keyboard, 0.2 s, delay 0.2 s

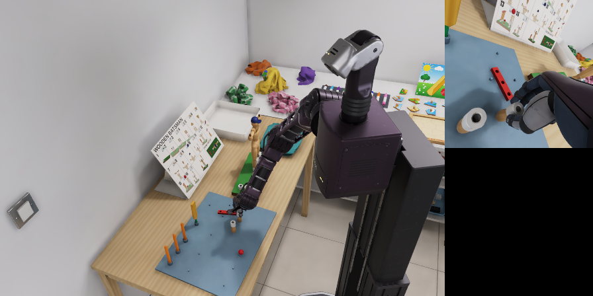R -27 1273 1104, 0 100 0, -31 0 95, 15, tips 13 24 104, 20 51 105, 5 52 105, -9 34 51, -18 33 46. Base. Camera 1335, -5 63 77, 100 8 0

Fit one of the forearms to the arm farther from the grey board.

> d12 r25 w2 x15 thumb 1 1 0 middle 0 -1 0
